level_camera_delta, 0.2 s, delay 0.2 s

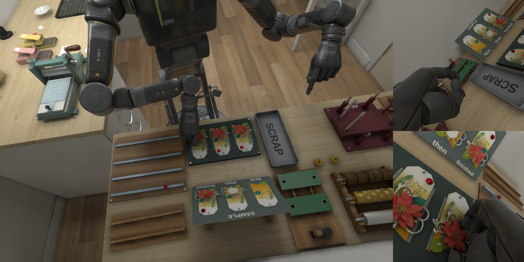R -76 739 403, -6 100 -2, -1 -2 -100, 27, tips 16 18 107, 16 77 107, 6 43 74, -10 39 64, -21 39 59. L 358 585 515, -9 96 -26, 29 28 92, 0, tips 33 -78 94, 29 -110 122, 6 -40 64, -10 -38 59, -22 -38 55. Base. Camera 747, -8 86 50, 100 9 0

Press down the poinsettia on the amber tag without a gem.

R500498499500500500501t500499500i500501500m500500501r500501501l500500501 L500500500t500500500i500500500m500500500r500500500l500500500 B500500500
